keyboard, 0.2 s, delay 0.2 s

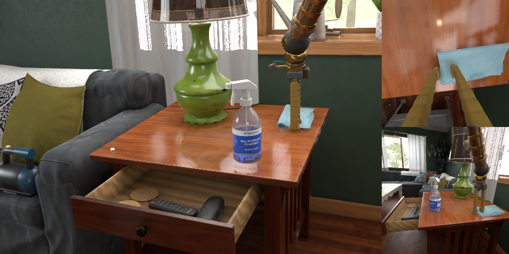R 372 533 1515, 4 99 12, 33 -12 94, 38. Camera 1188, -2 33 94, 100 7 0

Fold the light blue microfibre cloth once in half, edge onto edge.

> x9
